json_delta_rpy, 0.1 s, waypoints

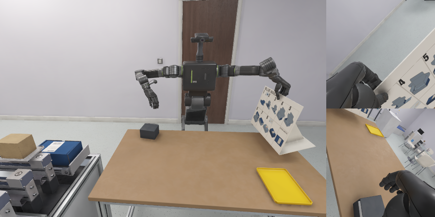R 333 -368 222, 7 5 -100, 76 64 9, 78, tips 14 0 125, 20 93 125, 4 93 125, -12 94 122, -27 91 108. L 513 453 352, 0 -3 -100, -18 -98 3, 0, tips 17 -40 124, 21 -52 126, 5 -50 125, -12 -48 121, -27 -50 108. Base. Camera 1632 -157 727, -92 -10 -37, -10 100 -3

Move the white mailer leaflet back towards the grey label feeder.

{"right": {"position": {"x": -0.4, "y": -0.1, "z": 0.6}, "rotation": {"roll": 0.0, "pitch": -0.1, "yaw": 0.0}, "grip": 0.82, "thumb": {"thumb_x": 0.2, "thumb_y": 0.1, "thumb_z": 0.0}, "index": {"index_x": 0.0, "index_y": 0.2, "index_z": 0.0}, "middle": {"middle_x": 0.1, "middle_y": -0.4, "middle_z": 0.0}, "ring": {"ring_x": 0.1, "ring_y": -0.5, "ring_z": -0.1}, "little": {"little_x": -0.6, "little_y": 3.2, "little_z": -1.0}}, "left": {"position": {"x": -10.9, "y": -67.0, "z": 2.1}, "rotation": {"roll": -0.3, "pitch": 0.0, "yaw": -11.2}, "thumb": {"thumb_x": 0.7, "thumb_y": -27.4, "thumb_z": -12.9}, "index": {"index_x": -1.8, "index_y": 19.1, "index_z": -9.0}, "middle": {"middle_x": 0.1, "middle_y": 6.3, "middle_z": -3.8}, "ring": {"ring_x": 0.8, "ring_y": 3.1, "ring_z": -1.8}, "little": {"little_x": 0.0, "little_y": 0.2, "little_z": -0.1}}, "base": {"forward": 0.1, "left": 0.7, "turn_left": 0.0}}
